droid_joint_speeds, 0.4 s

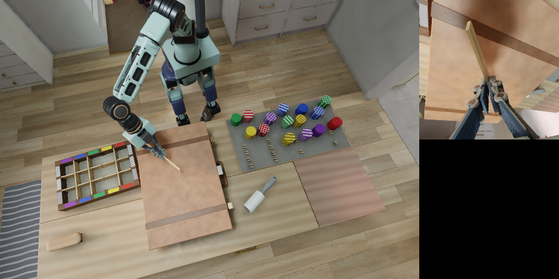R joints 25 35 -30 83 45 67 -94, 530 -333 257, 38 19 -90, -43 90 1, 4. Torso joints 423. Base. Camera 872 -271 1116, -34 16 -93, 44 90 -1

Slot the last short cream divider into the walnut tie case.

[0.33, 0.19, -0.12, -0.26, 0.11, 0.07, 0.14, 1.00, 0.001, 0.000, 0.000, 0.000]
